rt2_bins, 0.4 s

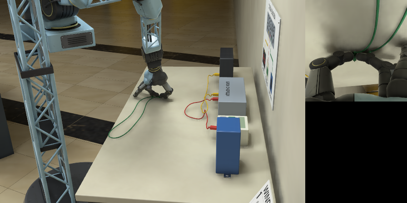R 474 -106 791, 20 27 -94, -68 73 6, 4, tips 0 -18 158, 30 119 161, 0 9 160, -30 120 161. Base. Camera -224 -1783 1579, 33 85 -41, 92 -39 -5

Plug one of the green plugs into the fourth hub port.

0 128 128 148 128 128 128 255 128 130 127 128 120 134 128 126 127 128 120 134 128 128 128
